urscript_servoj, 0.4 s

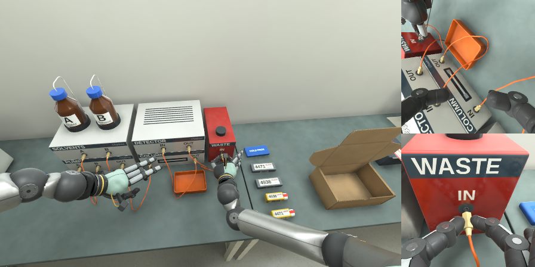R joints 17 25 -68 85 53 -35 118, 613 -154 77, 92 -11 -38, -7 -99 12, 4, tips 0 -12 144, 23 88 141, 0 9 146, -23 78 145. L joints 65 71 -98 122 -24 -8 64, 459 164 182, 33 -59 -73, -37 63 -68, 40, tips 0 30 129, 23 -102 129, 0 -28 130, -23 -98 133. Torso joints 854. Base. Camera 132 -6 799, 66 -6 -75, -10 -100 0
servoj([0.2976, 0.4334, -1.1941, 1.4762, 0.9244, -0.6116, 2.0533]) # right
rq_move(248) # right
set_thumb([0.000, -0.012, 0.144]) # right
set_index([0.023, 0.088, 0.141]) # right
set_middle([0.000, 0.009, 0.146]) # right
set_ring([-0.023, 0.078, 0.145]) # right
servoj([1.1300, 1.2404, -1.7158, 2.1351, -0.4168, -0.1442, 1.1241]) # left
rq_move(175) # left
set_thumb([0.000, 0.030, 0.129]) # left
set_index([0.023, -0.102, 0.129]) # left
set_middle([0.000, -0.028, 0.130]) # left
set_ring([-0.023, -0.098, 0.133]) # left
set_torso([0.854])
set_base([0.000, 0.000, 0.0000])

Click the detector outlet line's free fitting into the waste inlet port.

servoj([0.3280, 0.4270, -1.1959, 1.4470, 0.8933, -0.6209, 2.0835]) # right
rq_move(255) # right
set_thumb([0.000, 0.023, 0.121]) # right
set_index([0.023, 0.089, 0.140]) # right
set_middle([0.000, -0.040, 0.102]) # right
servoj([1.1314, 1.2366, -1.7151, 2.1288, -0.4194, -0.1405, 1.1262]) # left
rq_move(174) # left
set_thumb([0.000, 0.030, 0.128]) # left
set_middle([0.000, -0.027, 0.130]) # left
set_ring([-0.023, -0.102, 0.129]) # left
set_base([0.000, 0.000, -0.0003])
